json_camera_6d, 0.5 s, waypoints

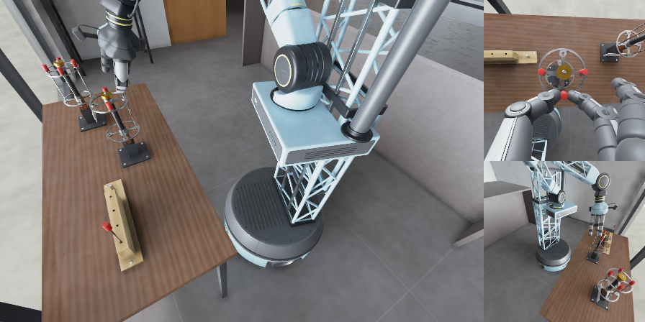R -385 -241 688, -37 65 66, -42 -75 51, 9, tips 0 -18 175, 30 95 176, 0 14 178, -30 95 176. Base. Camera 1422, 5 -66 -75
{"arm": {"position": [-0.385, -0.241, 0.688], "rotation": [-0.832, 0.089, -0.548, -0.416, -0.754, 0.509], "gripper": 0.009, "thumb": [0.000, -0.018, 0.175], "index": [0.030, 0.095, 0.176], "middle": [0.000, 0.014, 0.178], "ring": [-0.030, 0.095, 0.176]}, "base": [0.000, 0.000, 0.000]}

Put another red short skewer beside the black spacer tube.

{"arm": {"position": [-0.384, -0.233, 0.698], "rotation": [-0.832, 0.089, -0.548, -0.416, -0.753, 0.510], "gripper": 0.000, "thumb": [0.000, -0.010, 0.172], "index": [0.030, 0.095, 0.176], "middle": [0.000, 0.001, 0.172], "ring": [-0.030, 0.095, 0.176]}, "base": [0.000, 0.000, 0.000]}
